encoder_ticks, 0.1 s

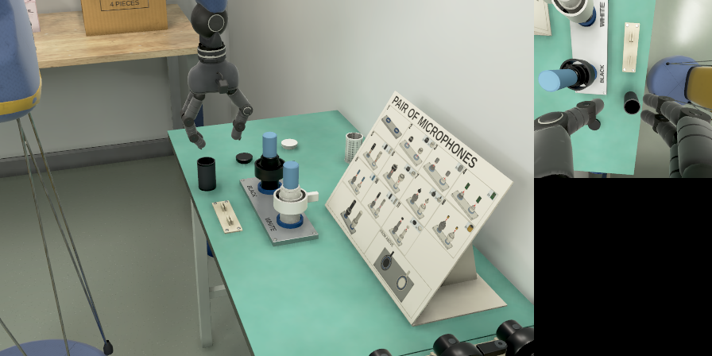R joints 102 32 -120 132 -66 -10 11, 530 -125 952, 3 0 -100, -100 9 -3, 62, tips 0 -43 176, 15 42 178, -15 41 178. Torso joints 803. Base. Camera 138 -1417 1576, 32 82 -48, 93 -37 0
3205,2415,683,3553,1298,1937,2173,62,0,-43,176,15,42,178,-15,41,178,803,0,0,2048

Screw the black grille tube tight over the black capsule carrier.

3180,2372,678,3545,1311,1918,2019,62,0,-44,176,15,42,178,-15,41,178,800,0,0,2048
